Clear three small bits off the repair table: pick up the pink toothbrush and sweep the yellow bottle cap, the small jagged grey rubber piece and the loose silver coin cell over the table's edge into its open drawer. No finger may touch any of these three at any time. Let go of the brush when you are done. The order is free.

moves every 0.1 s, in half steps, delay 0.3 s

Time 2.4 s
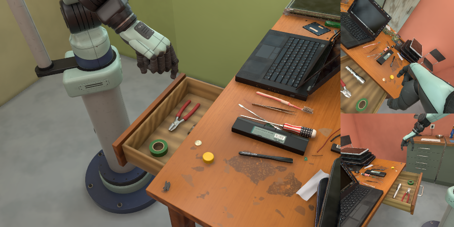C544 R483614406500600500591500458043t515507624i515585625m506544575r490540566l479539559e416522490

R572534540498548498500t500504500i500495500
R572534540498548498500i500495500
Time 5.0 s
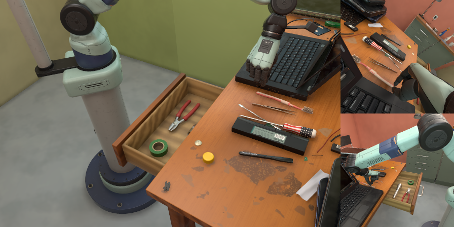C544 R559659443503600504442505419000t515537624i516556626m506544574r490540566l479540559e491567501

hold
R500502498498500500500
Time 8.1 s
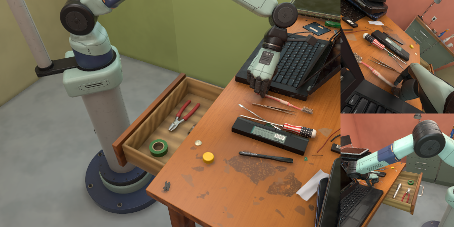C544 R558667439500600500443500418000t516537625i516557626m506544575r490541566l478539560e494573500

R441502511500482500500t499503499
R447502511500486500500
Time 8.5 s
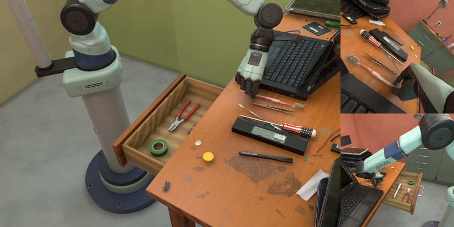C544 R550667440500600500452500412000t515536625i516556625m506544575r490541566l478539560e490565503

R485494505i501493498m500500497r500500497l501500498
R494482501l501500497
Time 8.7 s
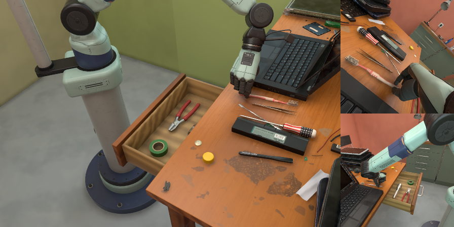C544 R546667441501600500456501410000t515537624i516557625m506544575r490541566l478539560e487561505

R498468500m500500497r500500497
R500454500t500504499m500500497r500500497l500501498
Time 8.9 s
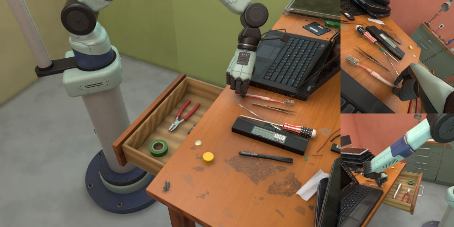C544 R543667442501600500458500409000t515537624i516556625m506544574r490541566l478539559e486559507

R502446500t500505498i500496499m500500497l500501498
R502460500t499497501i499504502m500499504r500500504l500500503
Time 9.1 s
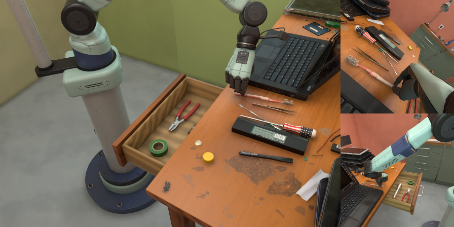C544 R543665442500600500458500409000t516540623i517553624m506544572r490540564l479539557e485558507

R500478500i499503501m500500502l500500503
Rt500497501m500500502r500500504l500500502
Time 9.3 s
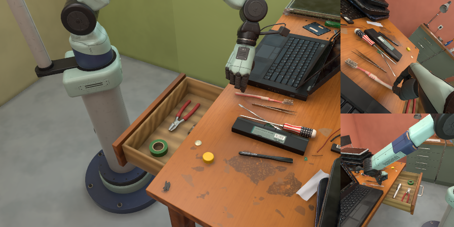C544 R543661442500600500458500409000t515541623i517553624m506544570r490540562l479540556e483556507

Ri500501500m500500502l500500501
Rm500500502
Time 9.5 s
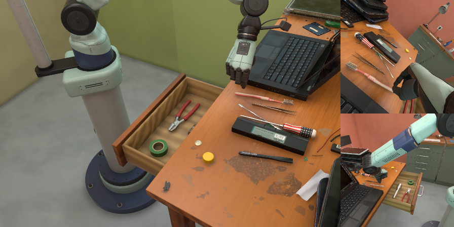C544 R543658442500600500458500409000t515540624i516554625m506543572r490540564l479539557e482554507

hold
Rt500498501i500503501
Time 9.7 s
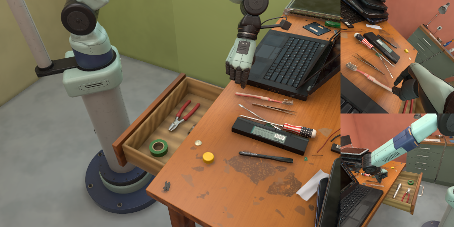C544 R543657442500600500458500409000t515538624i516556625m506544573r490540566l478540559e481554507

Rt499488503i498515503
Rt499471503i498532502
Rt500459499i499542498
Rt501462496i500535496
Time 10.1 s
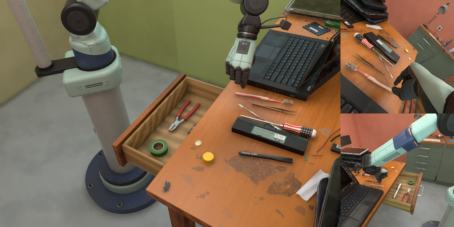C544 R543657442500600500458500409000t515537624i516556626m506544574r490540566l478539559e481554507

hold
Ri501507498
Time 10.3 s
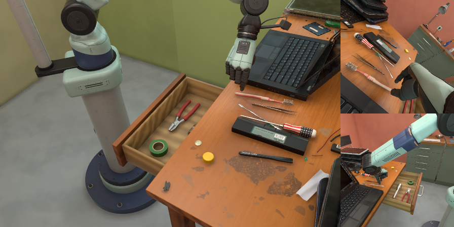C544 R543657442500600500458500409016t514526627i515571628m506544574r490540566l478539559e481554507

hold
hold
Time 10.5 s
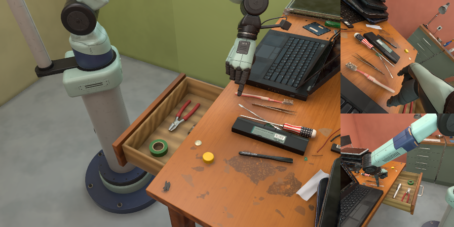C544 R543657442500600500458500409057t515499626i514599626m506544574r490540566l478539559e481554507

hold
Rt500515501i500489501
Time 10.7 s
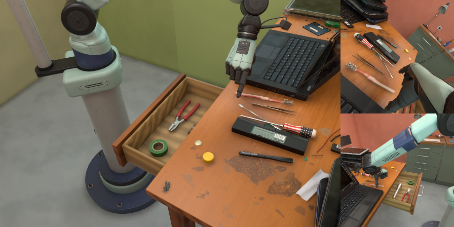C544 R543657442500600500458500409070t515489623i515604624m506544574r490540566l478539559e481554507

Rt500516501i500489502
Rt500514499i500487501
Rt500509493i500488490
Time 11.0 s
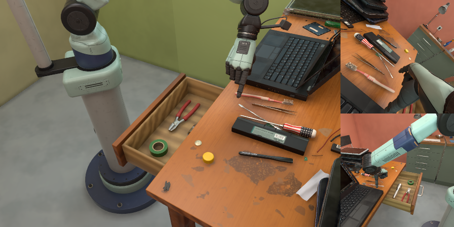C544 R543657442500600500458500409072t515488623i515606624m506544574r490540566l478539559e481554507

Rt501511486i500489489
Rt501510484i501489483
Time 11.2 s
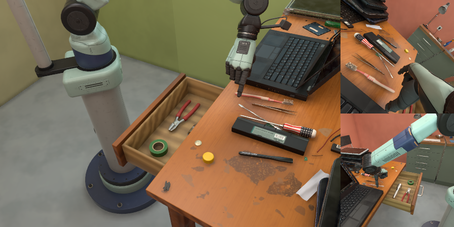C544 R543657442500600500458500409055t515500625i515596625m506544574r490540566l478539559e481554507

Rt501510489i501490490
Rt501511494i501490494
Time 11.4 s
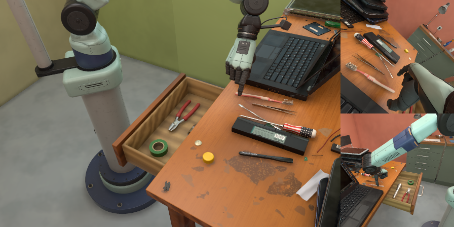C544 R543657442500600500458500409045t515506623i515588624m506544574r490540566l478539559e481554507

Rt501510498i501490499
Rt501510499i501489500
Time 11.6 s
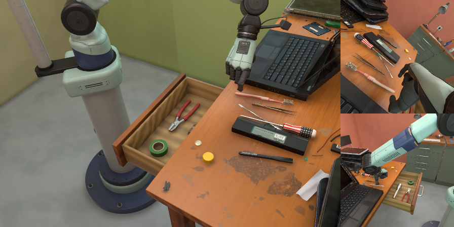C544 R543657442500600500458500409033t516514612i516581614m506544574r490540566l478539559e481554507

Ri500495500
Rt500504500i500496500
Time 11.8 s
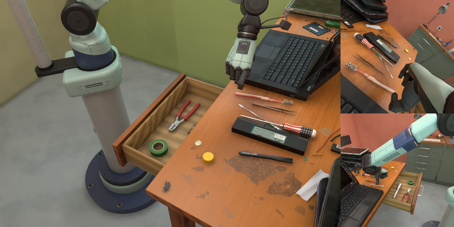C544 R543657442500600500458500409024t517519607i516574608m506544574r490540566l478539559e481554507

Rt499498499i501494498m500500499r500500499
Rt499498500i500498500m500500501r499500500
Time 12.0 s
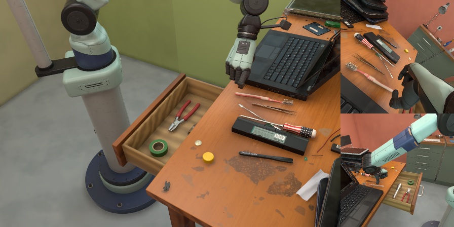C544 R543657442500600500458500409015t517526606i517568608m506544574r490540566l478539559e481554507

Rt500501500m500500501r499500500
Rt501505499i501496498m500500499r500500499l501500499
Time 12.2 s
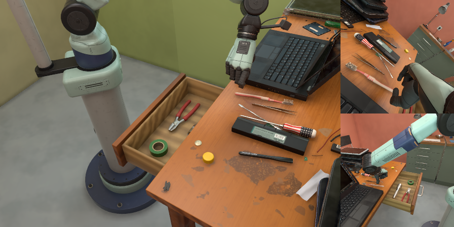C544 R543657442500600500458500409010t518529606i517566608m506544574r490540566l478539559e481554507

R500502502t501502500i500501500m500499500r501500500l501500500
R501506504502496502500i500501500m500500501
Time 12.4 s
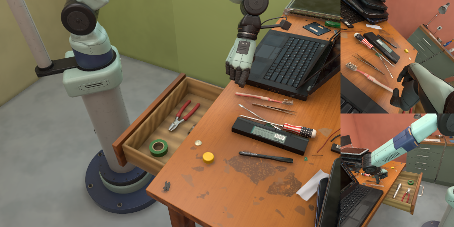C544 R543657442500600500458500409010t517528606i518562607m506544574r490540566l478539559e481554507

R501512504m500500501
R500516502
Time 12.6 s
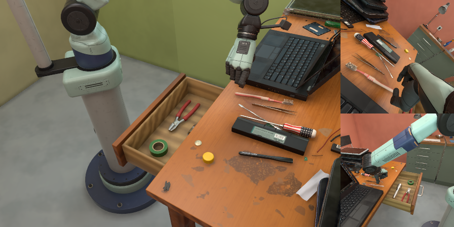C544 R543657442500600500458500409008t517530606i518563608m506544574r489540566l478539559e481554507

R500520502
R500522500
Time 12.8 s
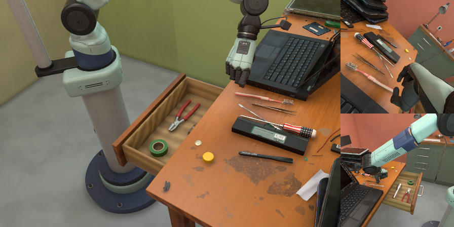C544 R543658442500600500458500409007t518531606i518563607m506543574r490540566l479539559e481554507

R500522500
R500522500
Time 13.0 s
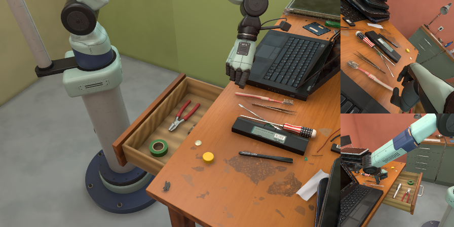C544 R543659442500600501459500409008t518530606i518563608m506543575r490540566l479539559e482554507

R500522500
R500522500
